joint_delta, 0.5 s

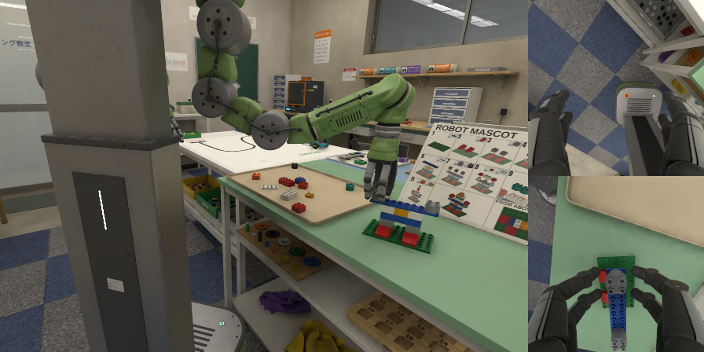R joints 84 -11 61 65 115 154 52, 123 -608 110, 0 0 -100, 93 -36 0, 42, tips 18 -29 147, 18 29 147, -18 30 147, -18 -29 147. L joints 6 -45 91 70 70 -160 154, 396 230 157, 0 0 -100, 0 -100 0, 126, tips 18 74 147, 18 -74 147, -18 -74 147, -18 74 147. Torso joints 665. Base. Camera -630 -495 369, 92 25 -30, 27 -96 1

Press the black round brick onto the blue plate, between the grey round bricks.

R470460592467447559457499t500500500i500500500m500499500r500500500 L500501499500500500499500 B500500500
